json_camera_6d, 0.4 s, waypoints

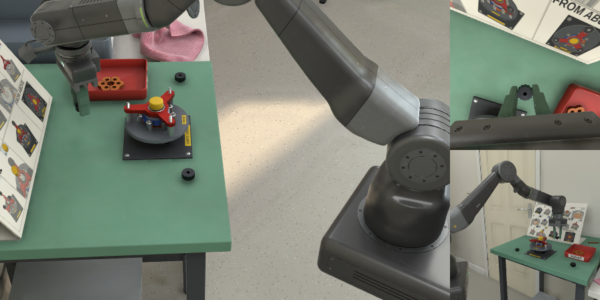R -293 -92 1342, -3 76 65, -49 -57 65, 24. Base. Camera 1705, 3 -77 -64
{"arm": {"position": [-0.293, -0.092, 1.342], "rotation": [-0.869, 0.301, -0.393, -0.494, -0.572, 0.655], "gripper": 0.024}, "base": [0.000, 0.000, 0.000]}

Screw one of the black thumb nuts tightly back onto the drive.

{"arm": {"position": [-0.260, -0.134, 1.297], "rotation": [-0.236, 0.621, -0.747, -0.971, -0.175, 0.161], "gripper": 0.019}, "base": [0.000, 0.000, 0.000]}
